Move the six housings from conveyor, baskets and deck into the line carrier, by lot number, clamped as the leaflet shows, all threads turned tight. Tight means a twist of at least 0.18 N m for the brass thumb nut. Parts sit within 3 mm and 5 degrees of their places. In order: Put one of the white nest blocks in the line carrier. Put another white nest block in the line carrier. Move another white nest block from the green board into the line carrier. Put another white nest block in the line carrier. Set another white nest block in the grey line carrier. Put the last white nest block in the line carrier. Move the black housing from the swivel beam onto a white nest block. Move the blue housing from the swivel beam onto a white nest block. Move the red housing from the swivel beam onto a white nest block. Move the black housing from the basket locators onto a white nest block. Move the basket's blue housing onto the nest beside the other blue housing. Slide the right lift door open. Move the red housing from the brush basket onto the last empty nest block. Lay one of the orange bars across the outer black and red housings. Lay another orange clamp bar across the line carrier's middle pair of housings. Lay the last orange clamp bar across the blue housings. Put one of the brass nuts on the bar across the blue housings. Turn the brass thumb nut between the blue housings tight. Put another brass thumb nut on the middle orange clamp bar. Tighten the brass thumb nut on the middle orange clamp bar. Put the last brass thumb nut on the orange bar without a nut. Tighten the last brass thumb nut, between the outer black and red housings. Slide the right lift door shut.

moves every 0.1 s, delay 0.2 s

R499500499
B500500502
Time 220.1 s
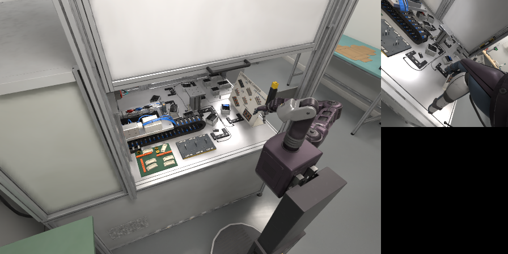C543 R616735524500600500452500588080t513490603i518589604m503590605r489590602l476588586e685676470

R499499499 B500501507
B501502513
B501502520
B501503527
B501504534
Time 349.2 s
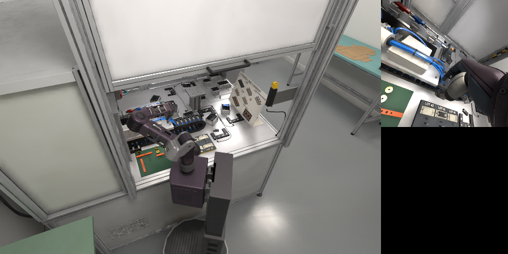C543 R458743527499600500483500599015t512520605i512559606m505536562r492534555l482533550e433677450

R503499498
hold
hold
hold
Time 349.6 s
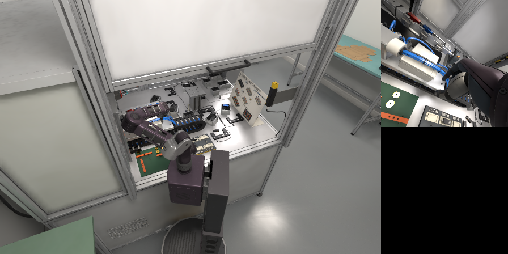C543 R452742526499600500480500598015t512520605i512559606m505536562r492534555l482533550e429677449

hold
hold
R494494504500499500500t500498500i500501500
R485488512500498500500t500497500i500502500
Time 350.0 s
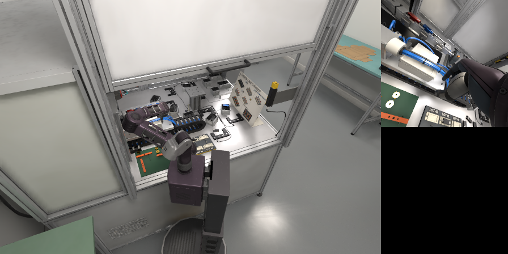C543 R452742527499600500480500598015t512520605i512559606m505536562r492534555l482533550e429677449

R475481520500498500500
R469478525500497501500
R463479530500496501500
R460484532500496501500
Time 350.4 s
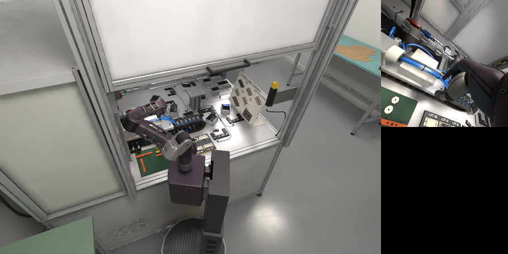C543 R445737532499600500478500597018t512518605i513561606m505536562r492534555l482533550e430677451

R458491534500496500500
R456497534501495501500
R456503534501495501500e503519533
R457507534501495501500
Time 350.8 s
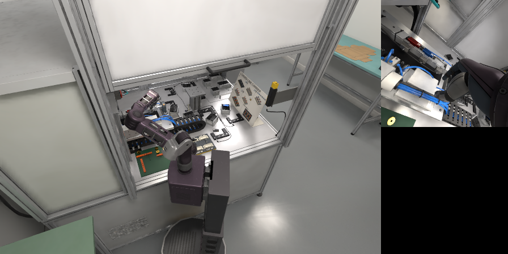C543 R429732546499600499472501596019t512517605i513561606m505536563r492534555l482533550e430682460

R461512532501496501500
R464515529500496502500
R472514522500497502500
R481510515
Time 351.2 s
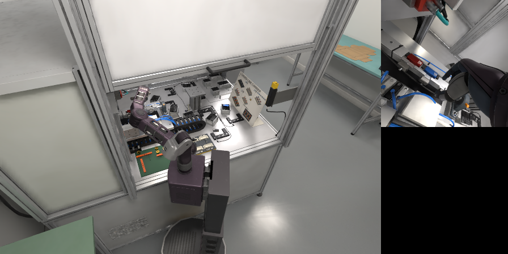C543 R414734558499600499467501594019t512517605i513561606m505536563r492534555l482533550e431690471

R490505508501499501500
R495502503501499501500
hold
hold
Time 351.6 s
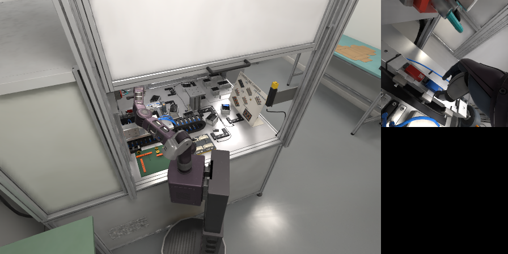C543 R405739566498600499464501593019t512517605i513561606m505536563r492534555l482533550e435698481

hold
hold
hold
hold
hold
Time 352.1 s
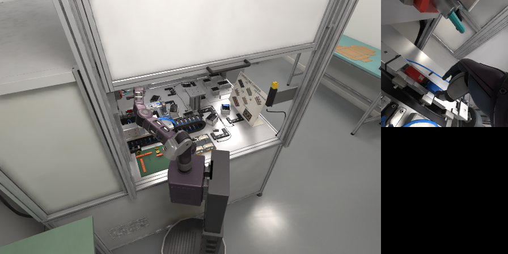C543 R404739566498600499464500593019t512517605i513561606m505536563r492534555l482533550e435698481

R502498499
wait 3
R502507499
R503515500
R503518500
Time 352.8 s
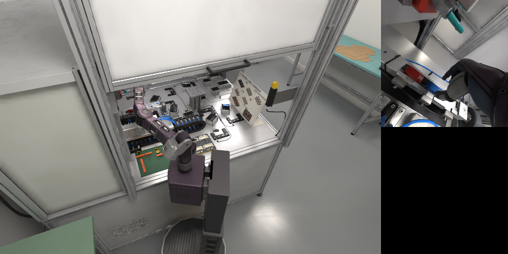C543 R405739566498600499464500593019t512517605i513561606m505536563r492534555l482533550e435699481

R502516500
R501511499
R501507499
R501503498
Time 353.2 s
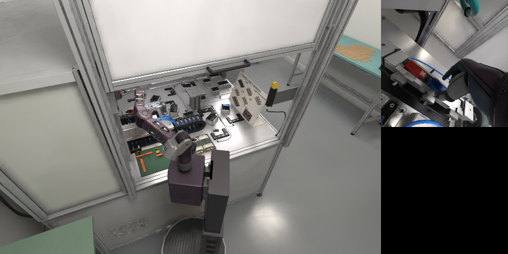C543 R405746567498600499464500593019t512517605i513561606m505536563r492534555l482533550e434702482

hold
R501499498
hold
hold
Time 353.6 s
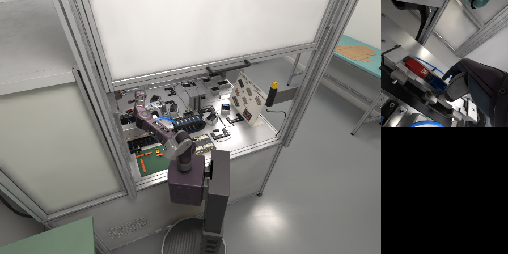C543 R405748567498600499464500593019t512517605i513561606m505536563r492534555l482533550e434702482

Rt500507500i500494500
hold
Rt500507500i500494500
Rt500506500i500498500
Rt500505499
Rt500506499i500499499
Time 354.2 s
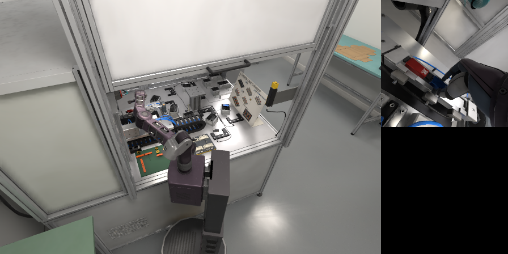C543 R405748567498600499464500593010t512524605i512557606m505536563r492534555l482533550e434702481

Rt500502499i500496499
Rt500505499i501490498m500500499r500500499
Rt501509497i502485496m500500497r500500497l500500498
Rt501511497i502485496
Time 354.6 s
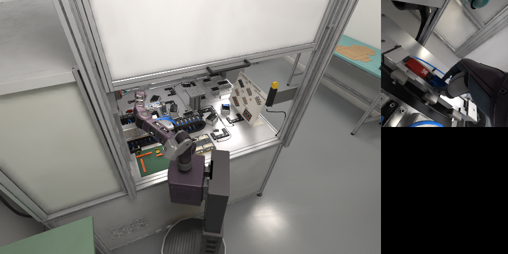C543 R405748567498600499464500593007t512527604i512558606m505536563r492534555l482533550e434702481

R502494498t501512496i502484495m500500497l501500498
R501485498t502513496m500500497r500500498l501500498
R506479494t502515495i503484495r500500498e501484496
R517478486500502500500m500500497r500500498l500500498e495477484
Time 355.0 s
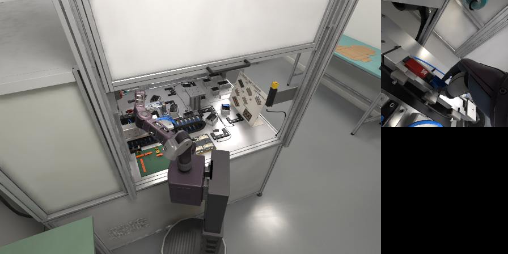C543 R405746567498600499464500593005t512527604i512555605m505537559r492534552l482533548e434701481

R528484476500503500500e490473472
R535493469500504500500m500500497r500500498l500500498
R539499465500504499500
R541502465500504499500
